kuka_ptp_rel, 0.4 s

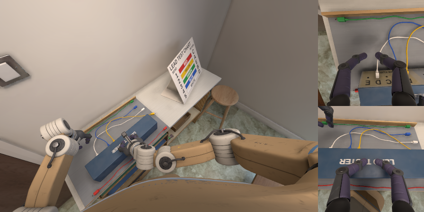R joints 33 -1 -97 77 19 -54 143, 356 100 108, 61 40 -69, 55 -84 0, 17, tips 0 -16 145, 0 17 146. L joints 8 7 -12 93 36 -93 99, 383 317 94, 15 9 -99, 55 -83 1, 19, tips 0 18 146, 0 -17 146. Torso joints 657. Base. Camera 85 -13 737, 58 -12 -81, -20 -98 0

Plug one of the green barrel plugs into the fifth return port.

R: PTP_REL {A1 -0.02, A2 -0.06, A3 0.04, A4 -0.12, A5 -0.05, A6 0.05, A7 0.02}
R: GRIP(21.3)
R: SET_thumb({thumb_x 0.0, thumb_y -2.2, thumb_z 0.7})
R: SET_index({index_x 0.0, index_y 1.6, index_z -0.1})
L: PTP_REL {A1 -1.11, A2 -5.53, A3 21.60, A4 -5.43, A5 -8.86, A6 16.04, A7 -13.02}
L: GRIP(19.1)
